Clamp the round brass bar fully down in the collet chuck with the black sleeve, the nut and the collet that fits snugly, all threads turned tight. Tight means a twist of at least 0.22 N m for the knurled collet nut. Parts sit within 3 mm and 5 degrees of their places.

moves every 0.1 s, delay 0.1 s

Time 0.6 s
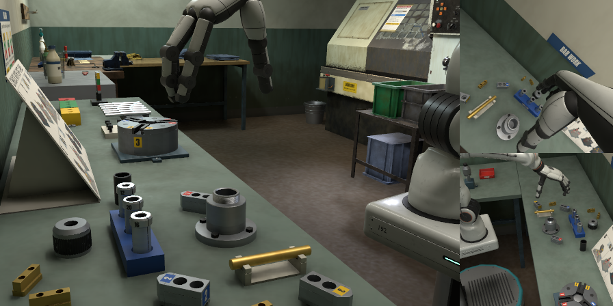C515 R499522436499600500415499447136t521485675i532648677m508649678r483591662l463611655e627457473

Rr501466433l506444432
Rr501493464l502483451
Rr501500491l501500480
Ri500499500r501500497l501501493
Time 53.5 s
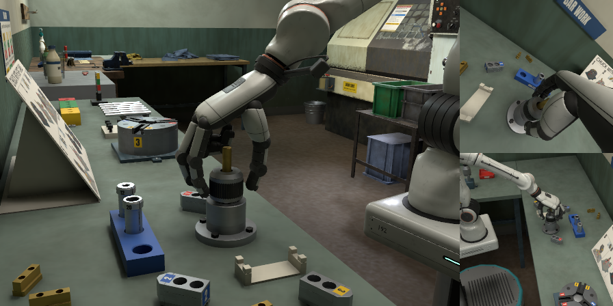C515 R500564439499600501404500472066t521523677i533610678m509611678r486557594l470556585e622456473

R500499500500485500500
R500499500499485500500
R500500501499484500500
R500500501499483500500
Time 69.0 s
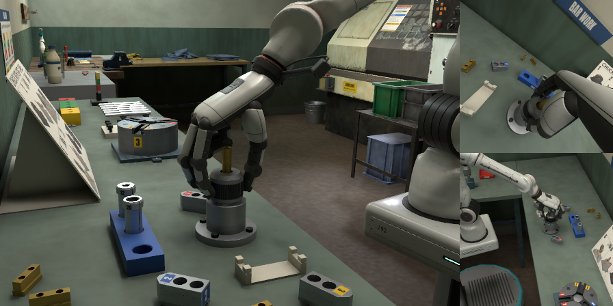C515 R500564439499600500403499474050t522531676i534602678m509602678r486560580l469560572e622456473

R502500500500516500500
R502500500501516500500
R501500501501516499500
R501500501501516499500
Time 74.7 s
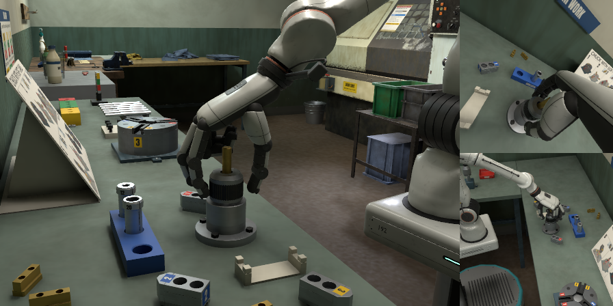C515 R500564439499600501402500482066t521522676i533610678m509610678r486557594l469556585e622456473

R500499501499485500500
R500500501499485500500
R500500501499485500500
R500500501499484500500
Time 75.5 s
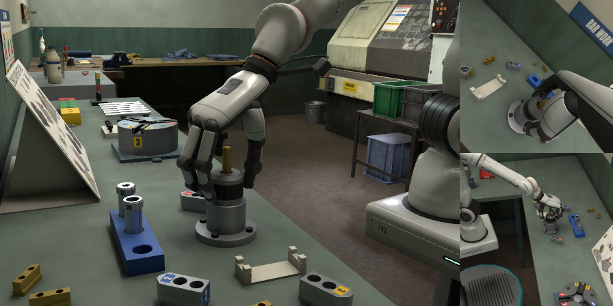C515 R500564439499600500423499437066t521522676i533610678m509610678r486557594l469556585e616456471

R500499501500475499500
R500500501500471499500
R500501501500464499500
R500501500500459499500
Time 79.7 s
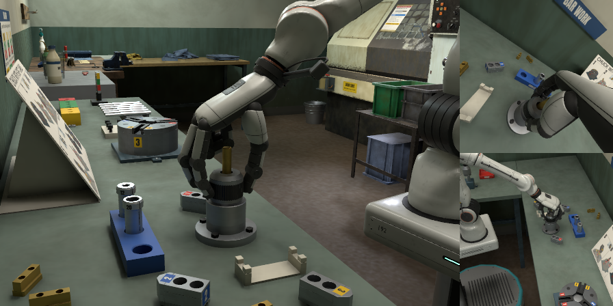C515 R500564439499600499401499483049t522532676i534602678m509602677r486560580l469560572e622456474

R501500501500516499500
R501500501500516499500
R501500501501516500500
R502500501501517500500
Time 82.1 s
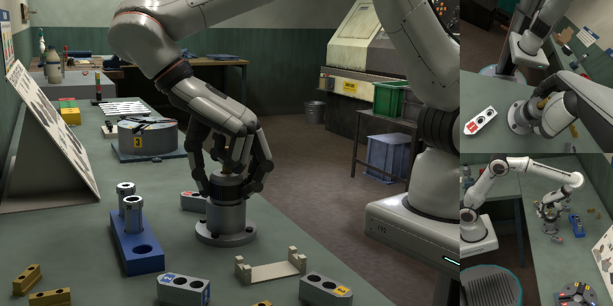C515 R500565439500600501599500488047t512532675i535600678m509601678r486561579l469560572e563473459

Rt519525495
Rt514518497i497490498m500492497
R500498502t504505499i499497499m500498499
Rt499499500i500501500m500501500
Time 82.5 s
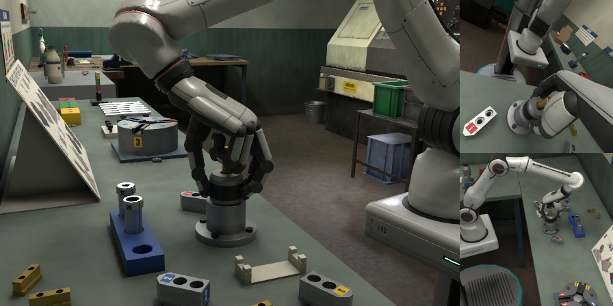C515 R500565438499600501599501489048t512532675i535601678m509601678r486561579l469560572e563473459

R501497502t500499500i500501500m500501500
Rt500498500i500501500m500501500
R500497501500499500500t501498500i500502500m500502500
R500495501500495500500t503494500i500507500m500506500r500499502l500499502
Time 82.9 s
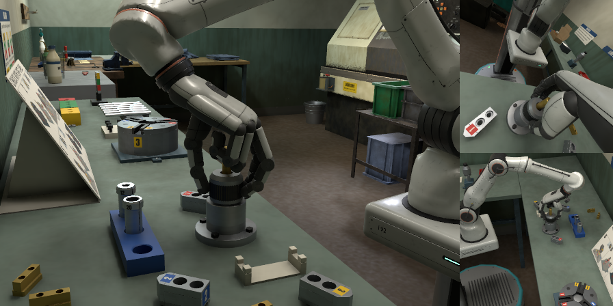C515 R500564439499600501599501488053t511529675i536603678m509604678r486561579l469560572e563473459

R501491500500490500500t506489501i499511500m500512500r500499505l501497504
R501486501500486500500t507490501i498510500m500511500r500498505l501497508
R501484500500484500500t506494501m500506500r500498509l501498504
R501483500500483500500t504498500r500499506l500499502
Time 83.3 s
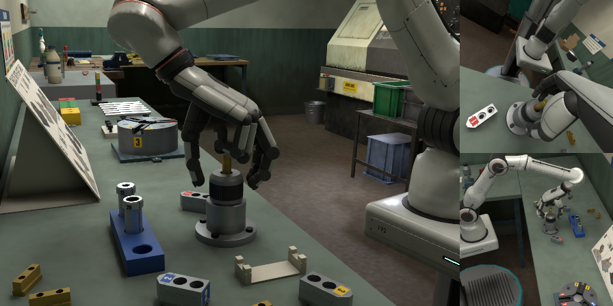C515 R500559439499600500600501507075t519518677i534614678m509616678r486558586l469557579e564472458

R501483500501483500500r500500505l500500502
R501482500501483500500r500500503
R501482500501483500500t501500500r500500503l501500502
R501482500501483500500l501500502
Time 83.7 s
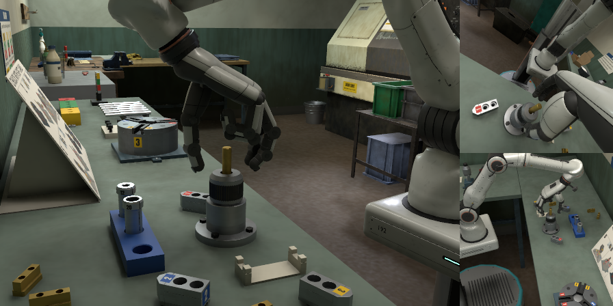C515 R500551439498600500595501533075t521518676i534615678m509615678r486558592l469556581e567471455

R501482500500483500500r500499502l501500502
R501483500500483499500l500500502
R501482501501483500500l500500502
R501483501501484500500
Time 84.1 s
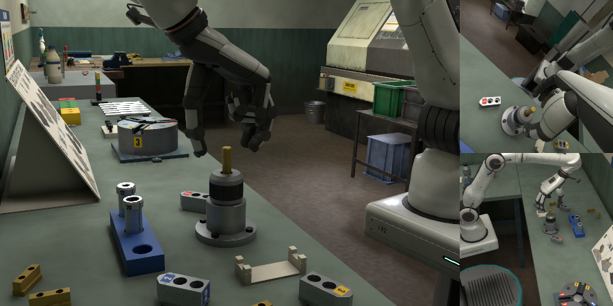C515 R500544439499600500583501556076t521518676i534615678m509615678r486557594l469556583e571469454

R502483500501483500500l501499501
R501483500501483500500l501499501
R501483500500483500500
R501482501500484500500
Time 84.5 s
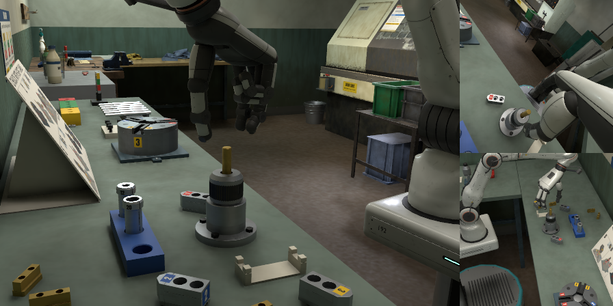C515 R500536439499600500565501576076t521518676i534615678m509615678r486557594l470555584e576466453

R501483501500484500500
R501485501501486500500
R501490501501490500500
R501494500500494501500
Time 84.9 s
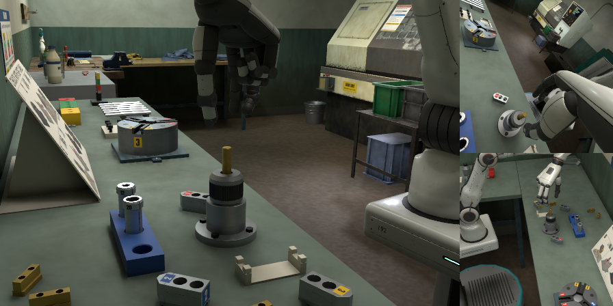C515 R500530439499600500549500587076t521518676i534615678m509615678r486557594l470555584e580464454

R500497501
R501498501
hold
hold
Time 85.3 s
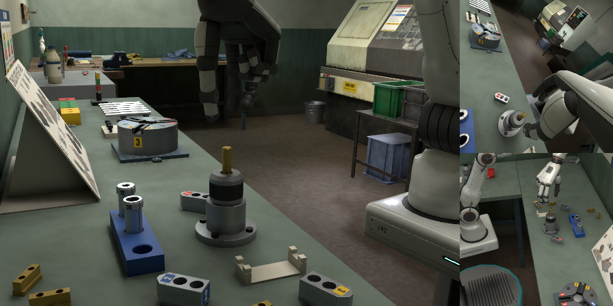C515 R500530439498600500546501589076t521518676i534615678m509615678r486557594l470555584e581464454

hold
hold
hold
hold
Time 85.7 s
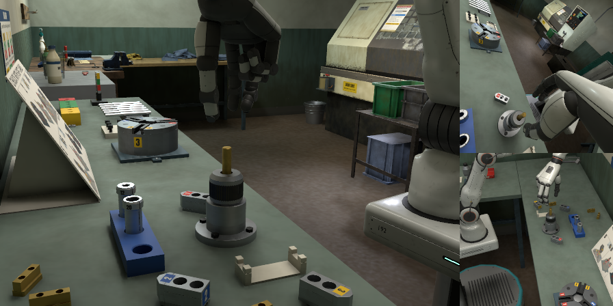C515 R500530439498600500547501588076t521518676i534615678m509615678r486557594l470555584e581464454

hold
hold
hold
hold
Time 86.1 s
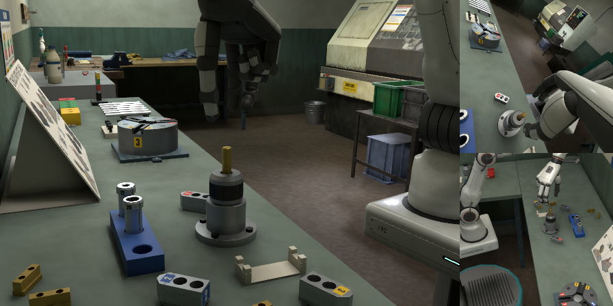C515 R500530439498600500547501588076t521518676i534615678m509615678r486557594l470555584e581464454

done
